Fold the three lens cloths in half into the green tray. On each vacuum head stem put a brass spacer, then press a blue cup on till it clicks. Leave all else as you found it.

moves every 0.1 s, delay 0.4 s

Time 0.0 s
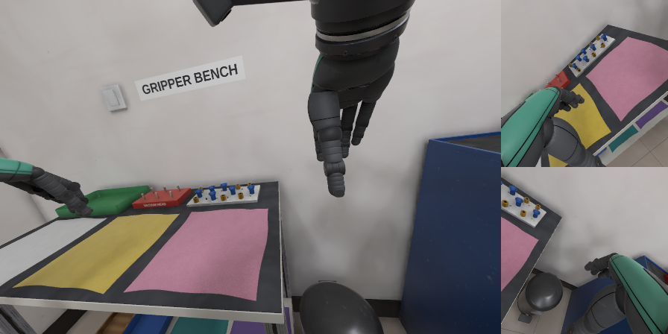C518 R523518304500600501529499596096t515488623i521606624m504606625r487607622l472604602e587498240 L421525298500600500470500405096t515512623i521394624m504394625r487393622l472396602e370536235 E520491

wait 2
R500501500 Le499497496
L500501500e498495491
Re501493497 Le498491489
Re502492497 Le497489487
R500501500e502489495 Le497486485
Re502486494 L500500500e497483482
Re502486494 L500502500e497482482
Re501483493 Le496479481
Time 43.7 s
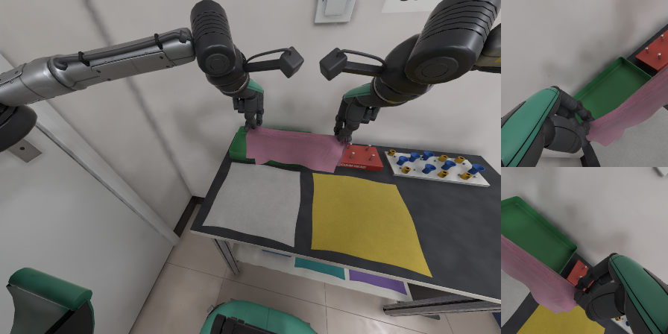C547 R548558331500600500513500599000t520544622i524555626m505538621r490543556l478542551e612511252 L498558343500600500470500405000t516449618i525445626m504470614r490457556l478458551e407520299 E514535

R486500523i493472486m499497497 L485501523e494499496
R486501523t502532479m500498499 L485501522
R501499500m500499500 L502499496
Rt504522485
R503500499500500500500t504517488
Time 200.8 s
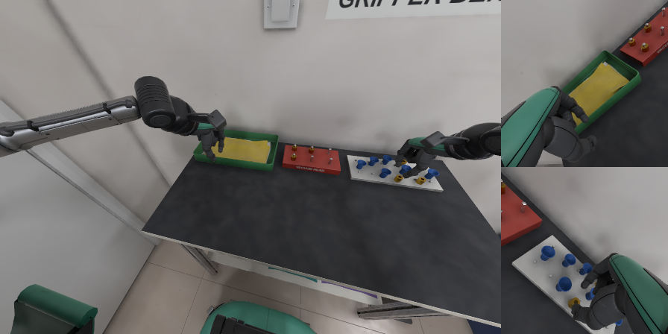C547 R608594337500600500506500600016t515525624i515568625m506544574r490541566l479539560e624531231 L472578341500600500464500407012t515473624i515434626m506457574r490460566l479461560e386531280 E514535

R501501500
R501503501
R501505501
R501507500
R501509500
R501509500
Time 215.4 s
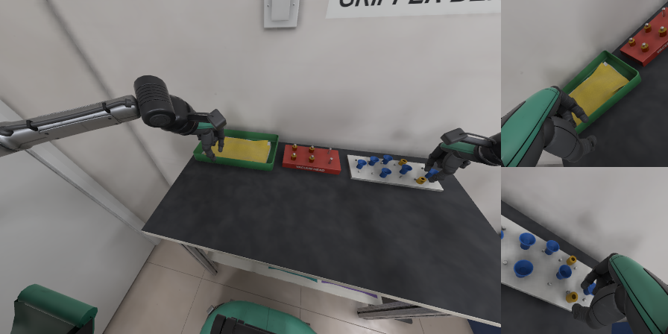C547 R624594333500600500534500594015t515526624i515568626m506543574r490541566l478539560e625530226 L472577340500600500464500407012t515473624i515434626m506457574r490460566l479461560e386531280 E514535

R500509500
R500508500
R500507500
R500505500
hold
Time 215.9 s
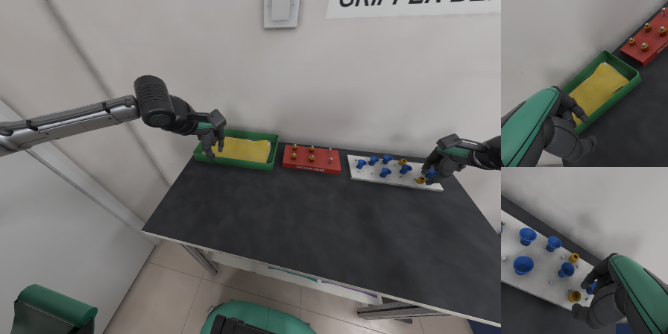C547 R625598333500600500534500594015t515526624i515568626m506543574r490541566l478539560e625531227 L472577340500600500464500407012t515473624i515434626m506457574r490460566l479461560e386531280 E514535

hold
Rt500503500i500496500
Rt500505500i501493500
R500500500t500505500
Rt500504500i501493500
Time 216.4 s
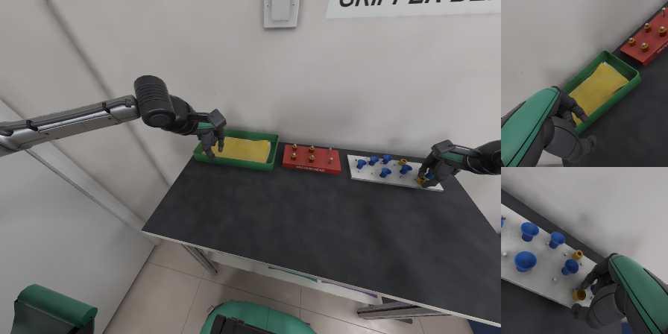C547 R625601333500600500534500594015t515526624i515568626m506543574r490541566l478539560e625532228 L472577340500600500464500407012t515473624i515434626m506457574r490460566l479461560e386531280 E514535

Rt500504500i501494500
Rt500502500i500496499
Rt501508498i501492497m500500498r500500499l501500499
Rt501514495i502487494m500500497r500500497l501500497
Rt502516494i503485494m500500497
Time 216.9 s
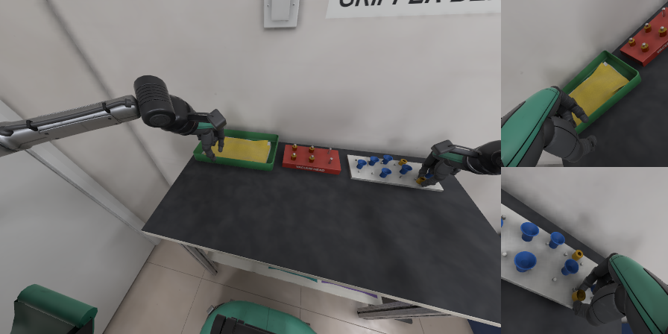C547 R625601333500600500534500594006t515531625i516561626m506543574r490541566l478539560e625532228 L472577340500600500464500407012t515473624i515434626m506457574r490460566l479461560e386531280 E514535

Rt502517494i503484494m500500497r500500497l501500497
Rm500500497r500500497l501501497
Rm500500497
Rt502514496i501486495m500500497r500500497l500500498
Rt502508498i500491497m500500497l500500498
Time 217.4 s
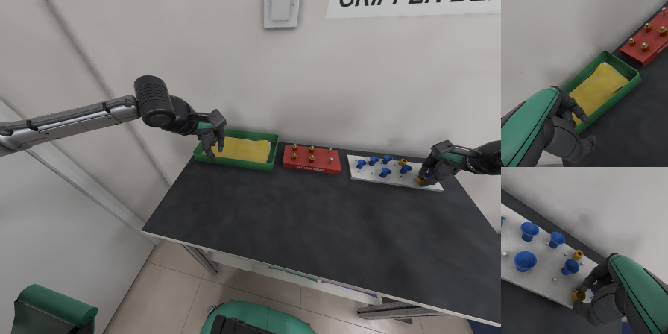C547 R625601333500600500534500594004t515532624i517559625m506544571r490540563l479539557e625532228 L472577340500600500464500407012t515473624i515434626m506457574r490460566l479461560e386531280 E514535

Ri500492498m500500497r500501497
R500498500t502508498i501492498m500500497
R499493500m500501498l500501499
R499487500
R500484500r499501499
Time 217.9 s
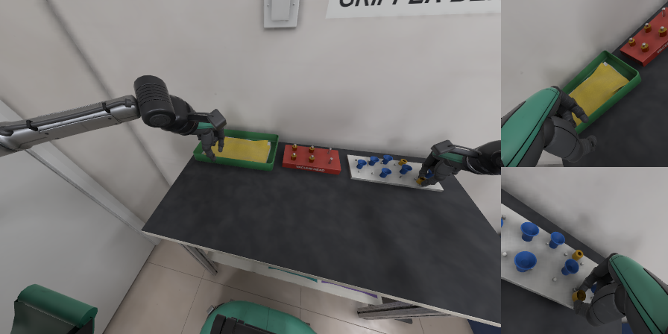C547 R625601333500600500534500594005t515532624i516559625m506544567r490540559l479540553e625532228 L472577340500600500464500407012t515473624i515434626m506457574r490460566l479461560e386531280 E514535

R500484499
R498484500
R496484502500501501500
R490485506500503500500
R483486509500506500500
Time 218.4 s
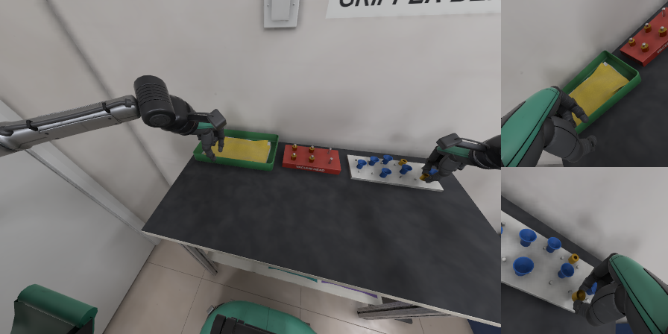C547 R625597334501600500534500594005t515532624i516559626m506545564r490542557l479541552e625531227 L472577340500600500464500407012t515473624i515434626m506457574r490460566l479461560e386531280 E514535

R478490511500507500500
R476494512500507500500
R475497513500508500500e494494520
R474498514500509500500
R471497515500510500500
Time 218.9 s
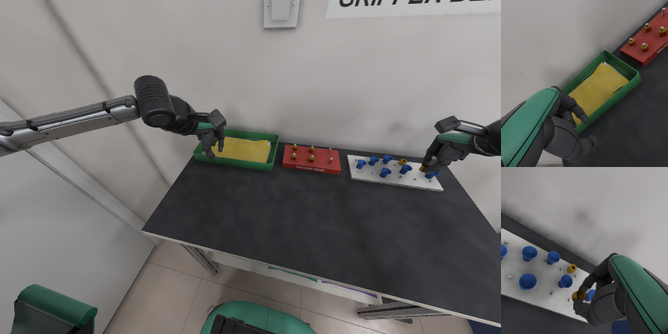C547 R619589336500600500539500592005t515532624i516559626m506545564r490542557l478541552e625530229 L472577340500600500464500407012t515473624i515434626m506457574r490460566l479461560e386531280 E514535

R469498515500510500500
R468498516500511499500
R468499517500511499500t502509498i502491497m500500499r500501499l500501499
R467499517500510500500
R467499516500510500500
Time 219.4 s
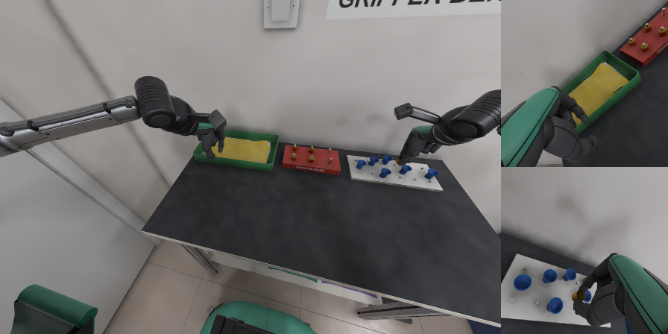C547 R605588343499600500553500585005t515532624i516559626m506545564r490542557l478541552e621528240 L472578341500600500464500407012t515473624i515434626m506457574r490460566l479461560e386531281 E514535

R468499516500509500500i501491497
R470499515500507500500
R472499514500506500500
R474499513500504500500t501509498i501492498
R476499512500503500500
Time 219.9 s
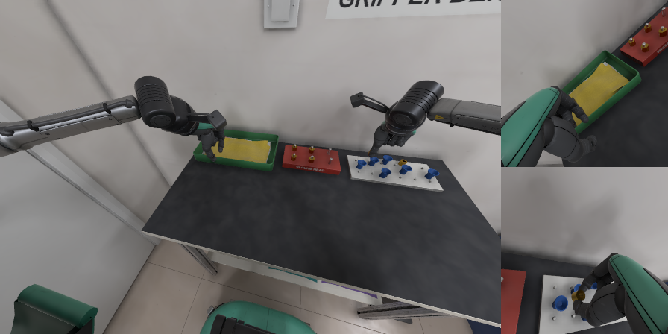C547 R590587351500600500567500574005t515532624i516559626m506545563r490543556l478542551e612527256 L472578340500600500464500407012t515473624i515434626m506457574r490460566l479461560e386531280 E514535

R479499511501502500500
R481500509
R483501508
R485503507
R487505507
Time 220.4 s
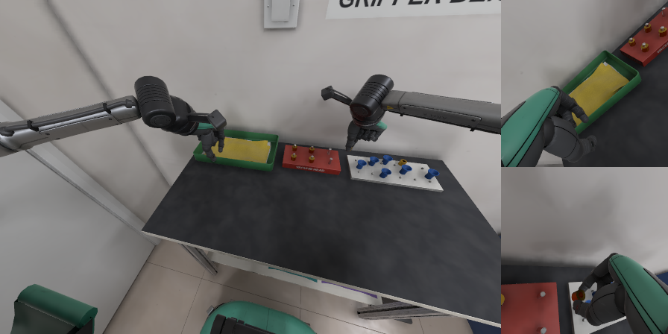C547 R574587358499600500574501567005t515532624i516559626m506545563r490543556l478542551e601527268 L472578340500600500464500407012t515473624i515434626m506457574r490460566l479461560e386531280 E514535

R488506506
R489506505
R493504503
R498502501500501500500
hold
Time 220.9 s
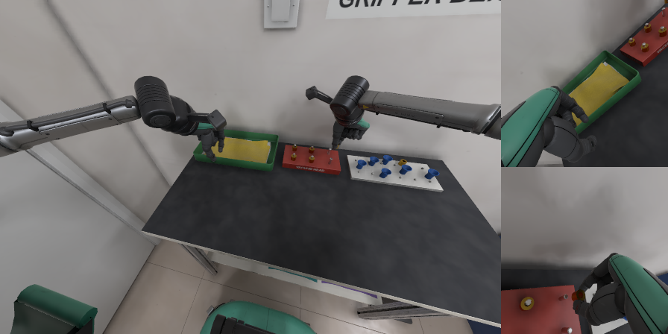C547 R566589363499600500574500567005t515532624i516559626m506545563r490543556l478542551e594529273 L472578340500600500464500407012t515473624i515434626m506457574r490460566l479461560e386531280 E514535

R500499499500500500500
hold
hold
hold
R500500501
hold
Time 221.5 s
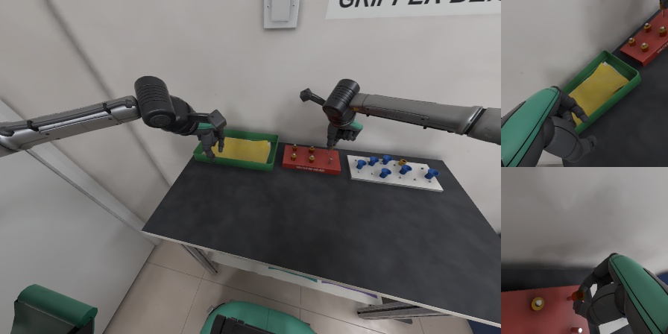C547 R564590364500600500575500566005t515532624i516559626m506545563r490543556l478542551e592530275 L472578340500600500464500407012t515473624i515434626m506457574r490460566l479461560e386531280 E514535

R500501501
R500502500
R500503500
R500503500
R500503500
R500503500
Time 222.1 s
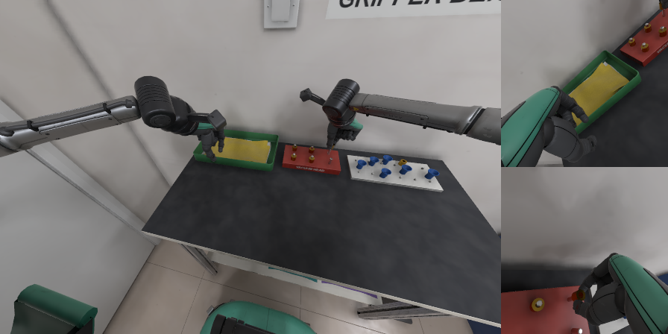C547 R564591364500600500575500566005t515532624i516559626m506545563r490543556l478542551e591530275 L472578340500600500464500407012t515473624i515434626m506457574r490460566l479461560e386531280 E514535

R500503500
R500504499
R500505499
R500506500
R500506500
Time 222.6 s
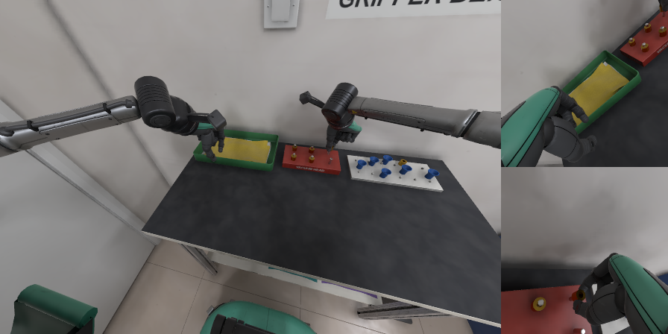C547 R564593364500600500575500566005t515532624i516559626m506545563r490543556l478542551e591531275 L472578340500600500464500407012t515473624i515434626m506457574r490460566l479461560e386531280 E514535

R500506499
R500504499
R500503500
R500503500
R500503500
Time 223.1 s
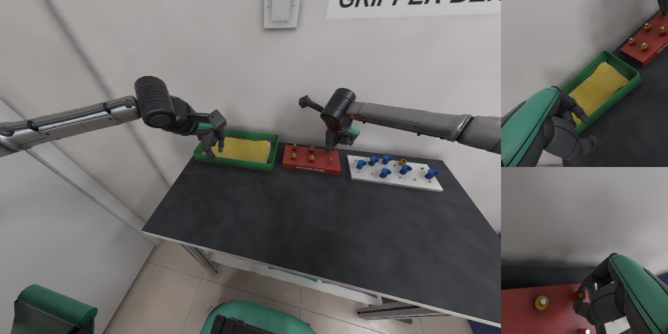C547 R564595364500600500575500566005t515532624i516560626m506545563r490543556l478542551e591532276 L472578340500600500464500407012t515473624i515434626m506457574r490460566l479461560e386531280 E514535

hold
hold
hold
Rt501504499i501495499
Rt500499500i500499500
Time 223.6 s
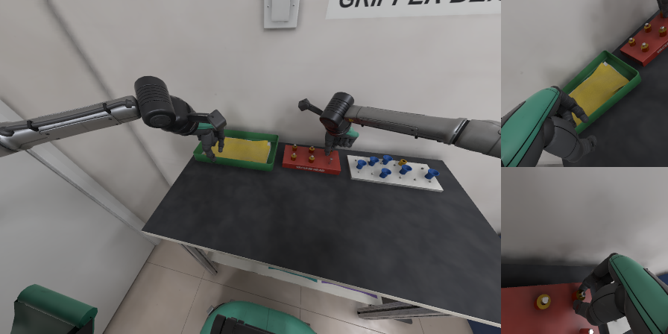C547 R564598364500600500575500566005t515532624i516560626m506545563r490543556l478542551e591533276 L472578340500600500464500407012t515473624i515434626m506457574r490460566l479461560e386531280 E514535

Ri500501500
Rt500499500i500502500
Rt500498500
Rt500497500i499503500
Rt500494500i499507499m500500502r500499502l501498502
Rt500497500m500499507r500498506l501497503
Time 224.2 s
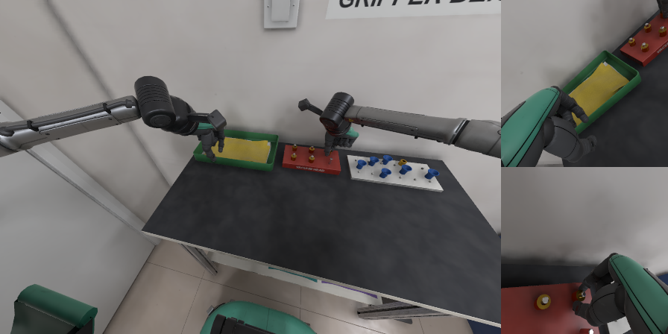C547 R564597364500600500575500566008t515530625i516561626m506545563r490543556l478542551e591533276 L472578340500600500464500407012t515473624i515434626m506457574r490460566l479461560e386531280 E514535

Rm500500505r500500505l500498505
Ri500501500m500500503r500499503l500499504
Rm500500502r500500502
Rm500500502r500500502l501500502
Rm500500502r500500502
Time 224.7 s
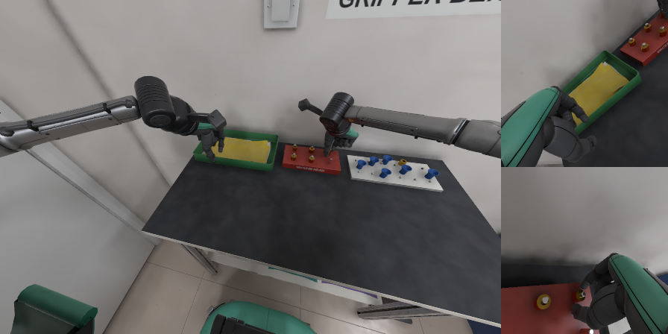C547 R564598364500600500575500566015t515526625i515568626m506544568r490541560l479539554e591533276 L472578340500600500464500407012t515473624i515434626m506457574r490460566l479461560e386531280 E514535

Rm500500502r500500502l501500502
Rm500500502r500500502
Rm500500502
R500499499m500500502r500499501l500500501
R500496499r500499501
R500492500m500500501
R500488500
R500485500
R500482500
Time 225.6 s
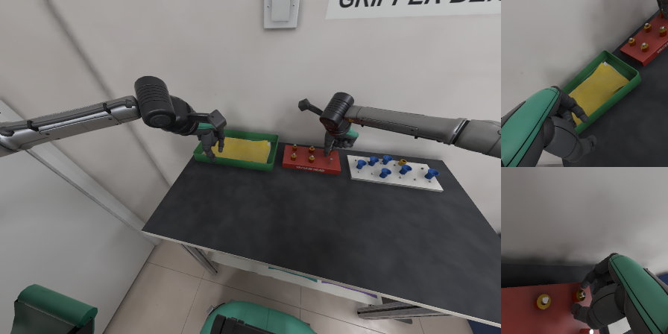C547 R564597364500600500575500566016t515526625i515568626m507544573r490541565l479539559e591533276 L472578340500600500464500407012t515473624i515434626m506457574r490460566l479461560e386531280 E514535

R500484500
hold
hold
hold
R500500500
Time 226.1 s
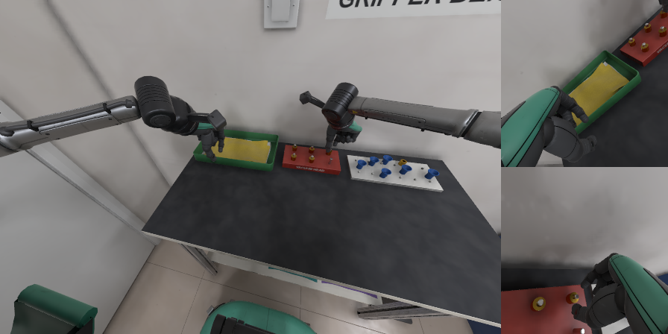C547 R564591364500600500575500566015t515526625i515568626m507544574r490540566l479539560e591530275 L472578340500600500464500407012t515473624i515434626m506457574r490460566l479461560e386531280 E514535

R503499499500501500500t500496500i499503500
R509498496500503500500
R515498494500504500500i500503500e507496496
R518498493500505500500e508495495
R520498492500506500500
R523498490500507500500
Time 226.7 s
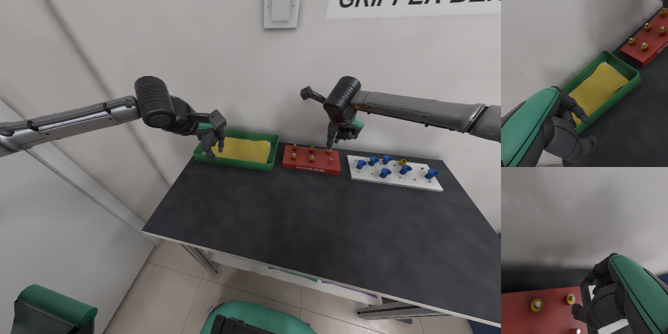C547 R564589364500600500575500566017t515525625i515569626m507544574r490540566l479539560e592529275 L472578340500600500464500407012t515473624i515434626m506457574r490460566l479461560e386531280 E514535

R526499489499508500500
R530499488499509499500
R533499486500511499500
R535500485500512500500
R537501485500513500500
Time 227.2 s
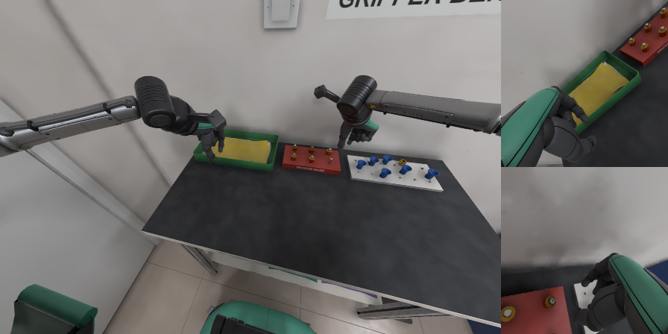C547 R574588360499600501581500558021t515522625i515572626m507544574r490540566l479539560e597528272 L472578341500600500464500407012t515473624i515434626m506457574r490460566l479461560e386531280 E514535

R538502485499513500500
R536503485499512500500
R534503486500510500500
R531504487500507499500
R527504489500505499500
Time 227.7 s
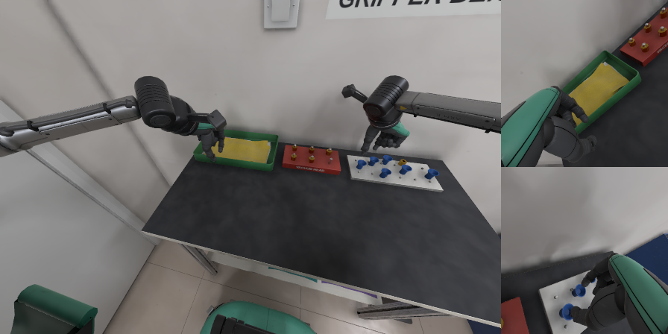C547 R591588354500600500591500541021t515522625i515572626m507544574r490540566l479539560e604527265 L472578341500600500464500407012t515473624i515434626m506457574r490460566l479461560e386531280 E514535

R523504491
R520505492500501500500
R516507493
R514508494
R510506496
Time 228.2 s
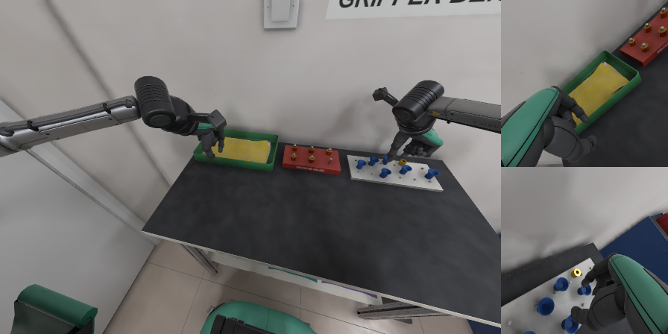C547 R609590347500600500597500526021t515522625i515572626m507544574r490540566l479539560e610528259 L472578341500600500464500407012t515473624i515434626m506457574r490460566l479461560e386531280 E514535

R505503498
R501501499
hold
hold
R500501500
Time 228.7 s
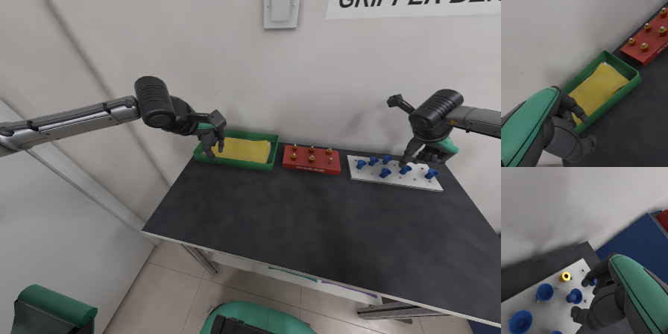C547 R617594344500600500597500525021t515522625i515572626m507544574r490540566l479539560e613530255 L472578341500600500464500407012t515473624i515434626m506457574r490460566l479461560e386531280 E514535

R500503500500501500500
R500506500
R499507500
R499508500
R500509500
R500509500
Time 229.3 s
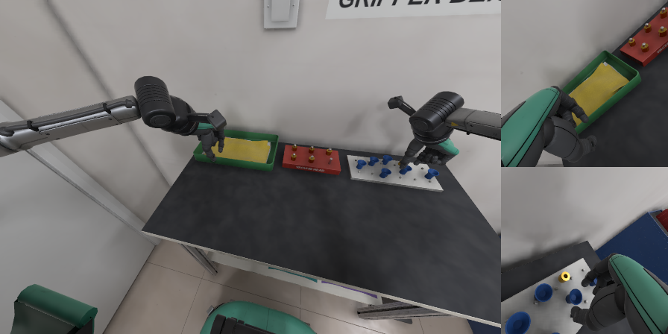C547 R617595344500600500597500525021t515522625i515572626m507544574r490540566l479539560e613530255 L472578341500600500464500407012t515473624i515434626m506457574r490460566l479461560e386531280 E514535

R500508499
R500506499
R501505500
hold
hold
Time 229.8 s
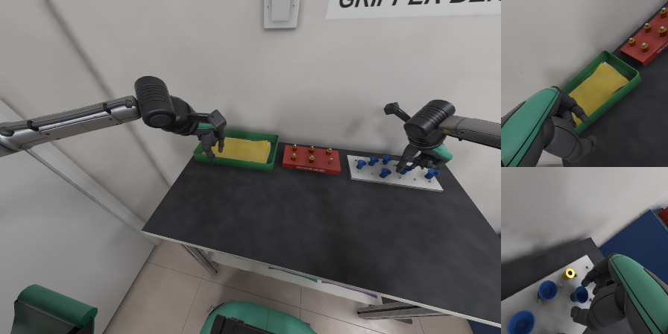C547 R617599344500600500597500524021t515522625i515572626m507544574r490540566l479539560e612532256 L472578341500600500464500407012t515473624i515434626m506457574r490460566l479461560e386531280 E514535

hold
Rt501507500i500494500
hold
Rt500506500i500494500
Rt500505500i500494500
Rt499504500i500494500
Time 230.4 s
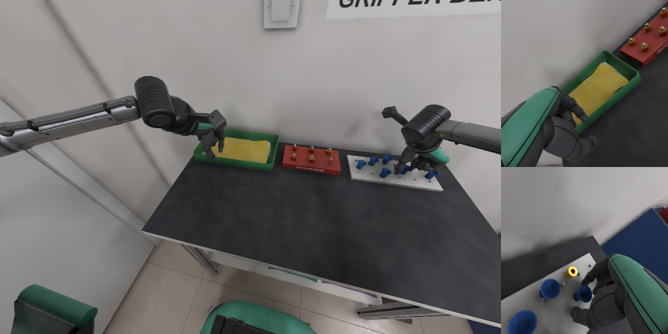C547 R617602344500600500597500524021t515522625i515572626m507544574r490540566l479539560e612533256 L472578341500600500464500407012t515473624i515434626m506457574r490460566l479461560e386531280 E514535

Rt500504500i501494500
Rt500505500i501493500
Rt501505498i501494498
Rt501516495i502484494m500500498r500500498l500501498
Rt502526489i504475488m500500497r500500497l501500497
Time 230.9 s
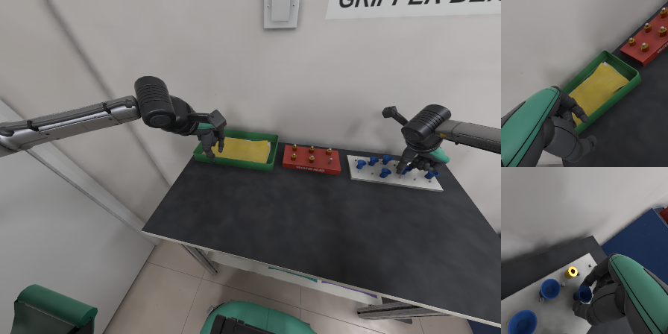C547 R617602344500600500597500524007t515531625i515563626m507544574r490540566l479539560e612533256 L472578341500600500464500407012t515473624i515434626m506457574r490460566l479461560e386531280 E514535

Rt503528488i505473487m500500497r500500497l501501497
Rm500500497r500500497l501501497
Rt506525490m500500497r500500497
Rt508525490m500500497r500500497l500500498
Rm500500497r500500497l500500498
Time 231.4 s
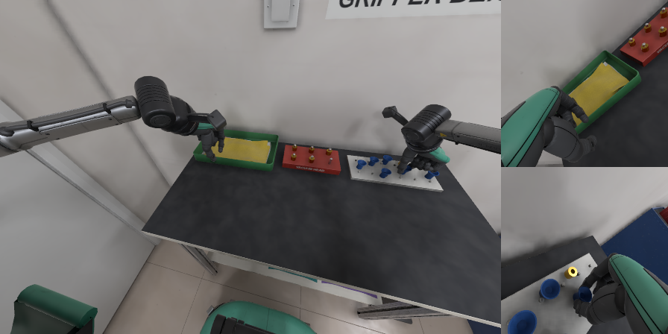C547 R617602344500600500597500524003t515533624i516559625m507544573r490540565l478539558e612533256 L472578341500600500464500407012t515473624i515434626m506457574r490460566l479461560e386531280 E514535

hold
Rt508525489m500500497r500501497l500501498
hold
Ri504476489m500500497l500501498
R499496499t507520492i503480491m500501498r500501499
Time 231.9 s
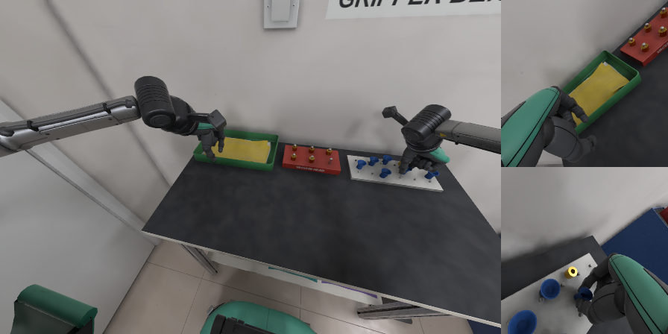C547 R617602344500600500597500524000t512536623i517556625m507544568r490540560l479540554e612533256 L472578341500600500464500407012t515473624i515434626m506457574r490460566l479461560e386531280 E514535

R499489499t507517494i503483493l500501499
R500484500t506515495i502485494r499501499
R500483500t504513496i500486495r499501499
R499484500t504512496i500488495
R496484501500499500500t503512496i501489496
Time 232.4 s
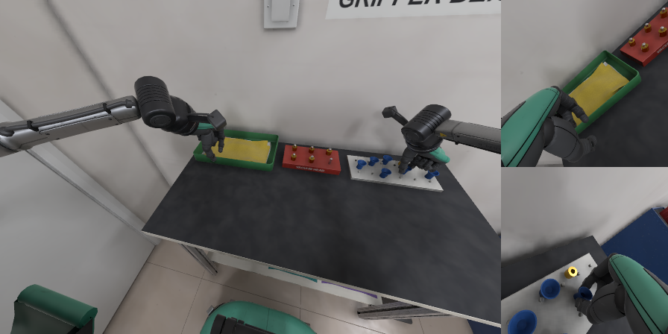C547 R617602344500600500597500524000t514536623i516557625m507544564r490541557l478541551e612533256 L472578341500600500464500407012t515473624i515434626m506457574r490460566l479461560e386531280 E514535

R491484503500497500500t502511496r500501500
R484485506500495500500t500511496i501490496
R478488508500494500500t500511497
R476493508500494500500t500511497
R475497508500494500500i502490497
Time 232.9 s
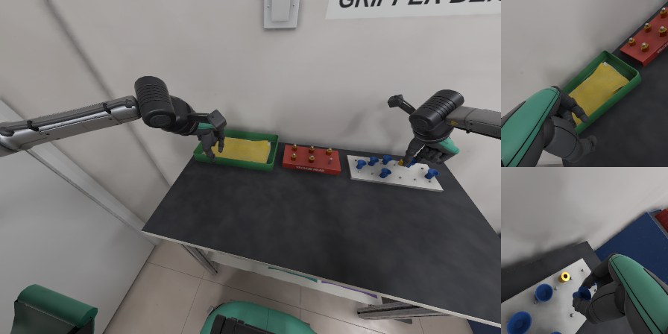C547 R617593344500600500597500525001t518535624i516558625m507545563r490543556l478542551e613530255 L472578341500600500464500407012t515473624i515434626m506457574r490460566l479461560e386531280 E514535

R473499509500493500500
R470499510500493500500e490496512
R468499511500492500500
R466498512500492500500
R464498512500492501500
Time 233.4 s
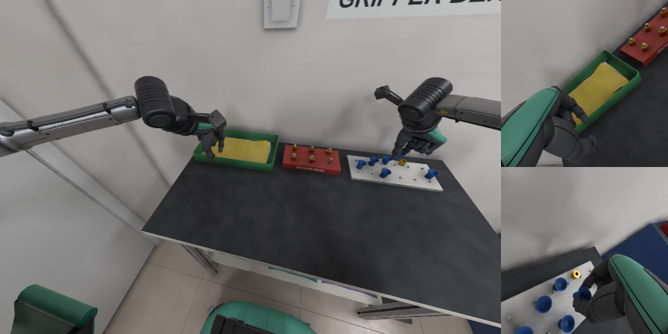C547 R606588347500600500594500534002t517535624i516558625m507545563r490543556l478542551e611528258 L472578341500600500464500407012t515473624i515434626m506457574r490460566l479461560e386531280 E514535

R463499513500492501500
R462499513500492500500
R461499513500492500500
R461499513501492500500
R462499513501493500500t501509497
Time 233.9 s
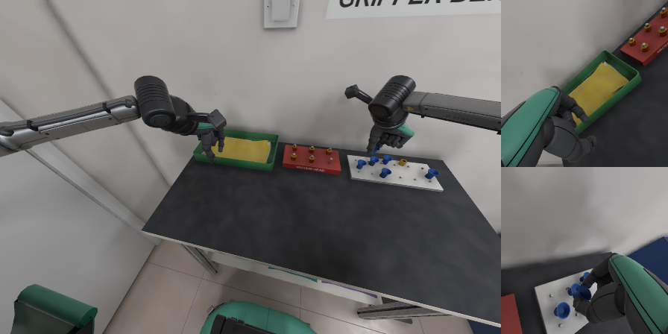C547 R589587353500600500588500547002t517535624i516559625m507545563r490543556l478542551e605527265 L472578340500600500464500407012t515473624i515434626m506457574r490460566l479461560e386531280 E514535

R463499512500494500500
R465500512500495500500
R467500511500496500500
R469499511500496501500
R471499510501497501500
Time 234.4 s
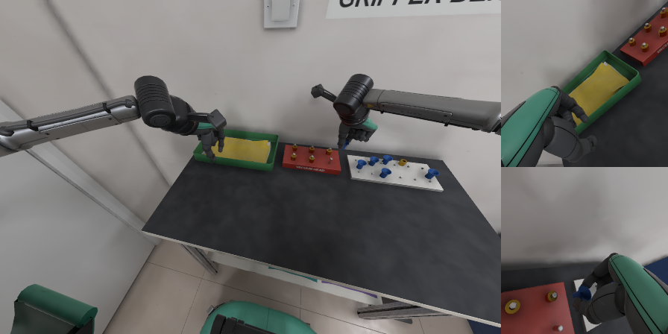C547 R569587360500600500581500559002t517535624i516559625m507545563r490543556l478542551e595527273 L472578340500600500464500407012t515473624i515434626m506457574r490460566l479461560e386531280 E514535

R474499509501498500500t500510497
R476500508
R478500507500499500500
R480500506
R483501505
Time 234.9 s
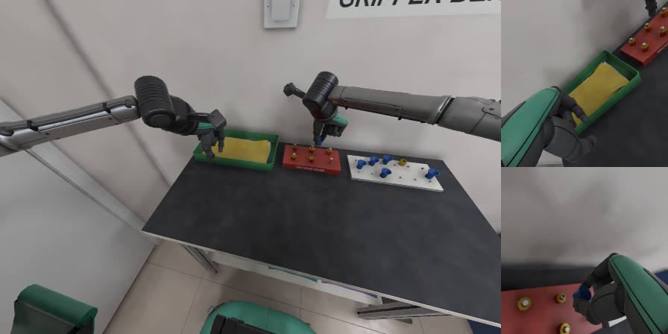C547 R551587365500600500576500565002t517534624i516558625m507545563r490543556l478542551e582528280 L472578340500600500464500407012t515473624i515434626m506457574r490460566l479461560e386531280 E514535

R484504505
R486507505
R487507505
R490505503
R494502501
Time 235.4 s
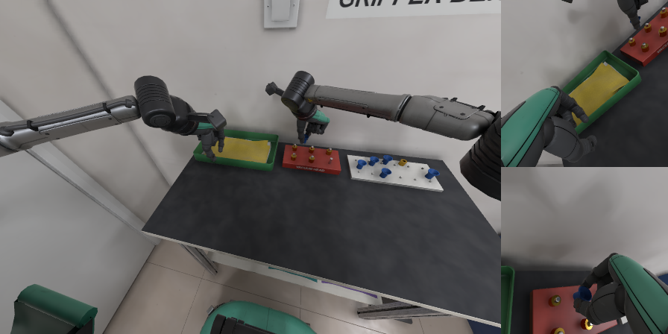C547 R540587369500600500575500566002t516535624i516558625m507545563r490543556l478542551e572529283 L472578340500600500464500407012t515473624i515434626m506457574r490460566l479461560e386531280 E514535

hold
R500500500
hold
hold
hold
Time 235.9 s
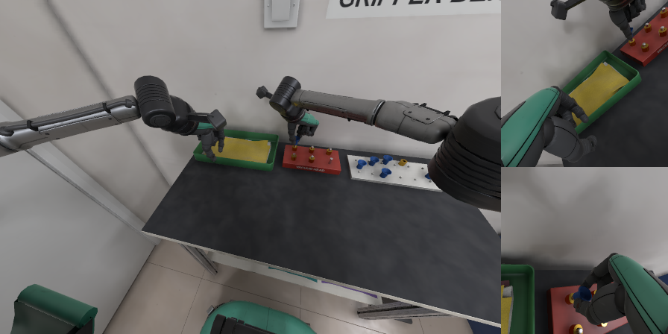C547 R534590371500600500575500566002t516535624i516558625m507545563r490543556l478542551e566531285 L472578340500600500464500407012t515473624i515434626m506457574r490460566l479461560e386531280 E514535

hold
R501500500
R501501500
R501502500t503510497
R500502500
R500503500
R500503499
R500503499
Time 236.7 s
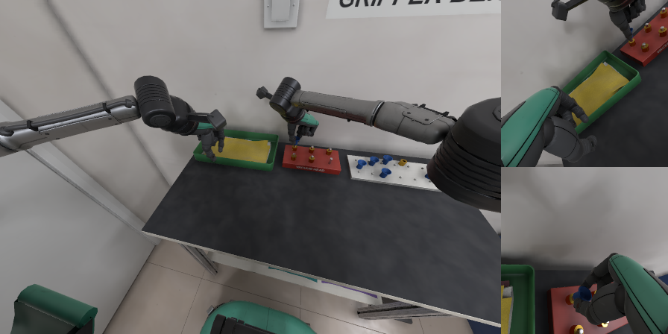C547 R535591371500600500575500566002t516535624i516558625m507545563r490543556l478542551e565531285 L472578340500600500464500407012t515473624i515434626m506457574r490460566l479461560e386531280 E514535

R500504499
R500505500
R500505500
R500499500
Rt500510497
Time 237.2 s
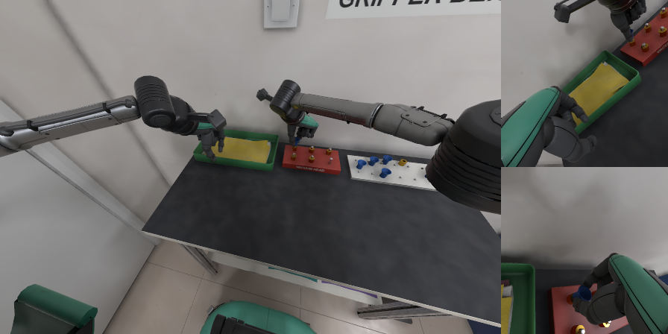C547 R535592371500600500575500566002t517535624i516558625m507545563r490543556l478542551e565532285 L472578340500600500464500407012t515473624i515434626m506457574r490460566l479461560e386531281 E514535

hold
hold
R500499499
hold
Rt502518494i503482493m500500501l501500501
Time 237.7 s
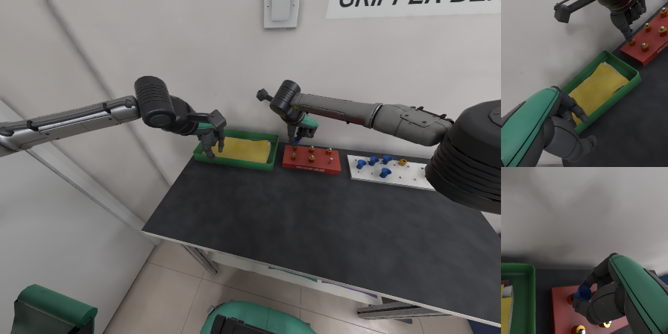C547 R535592371500600500575500566003t517534624i516559626m507545563r490543556l478542551e565532285 L472578340500600500464500407012t515473624i515434626m506457574r490460566l479461560e386531280 E514535

Rt503527489i504474488
Ri504473487
Rt504528488i504472487m500500499
Ri504473487
R500501500
